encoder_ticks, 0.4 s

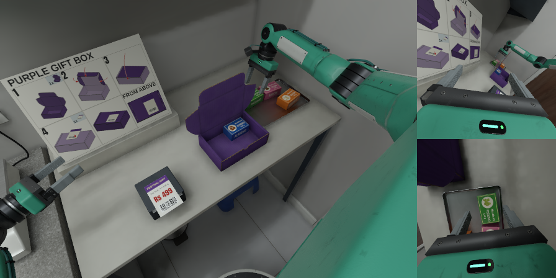R joints 38 48 -20 50 67 -91 79, 612 -604 997, 3 31 -95, 99 -12 -1, 76. L joints 24 20 -16 81 -74 65 -55, 658 113 1123, 25 -97 -7, -89 -26 38, 110. Torso joints 875. Base. Camera 170 35 1616, 47 -39 -79, -68 -73 -4
2482,2589,1825,2612,2807,1012,2947,76,2318,2278,1865,2974,1204,2786,1419,110,875,0,0,2048

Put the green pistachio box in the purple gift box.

2486,2582,1823,2599,2801,1023,2945,76,2318,2278,1865,2973,1204,2787,1418,110,875,0,0,2048
